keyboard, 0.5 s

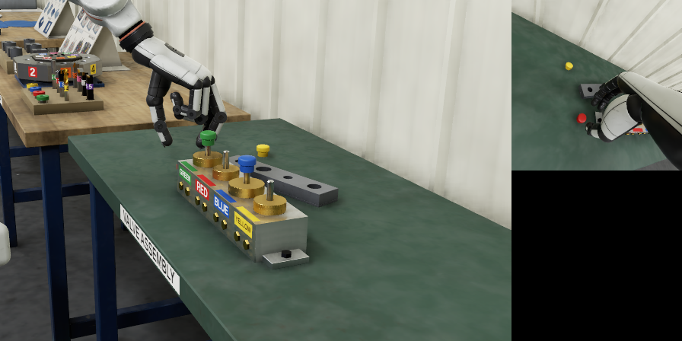R -124 345 1261, 1 100 -1, 100 -1 3, 44, tips 21 34 177, 33 98 178, 9 99 178, -14 58 92, -31 57 82. Base. Camera 1275, 1 31 95, 100 -3 0

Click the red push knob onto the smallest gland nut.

> a5 f25 w9 x1 ring 0 -1 1 little 0 -1 1
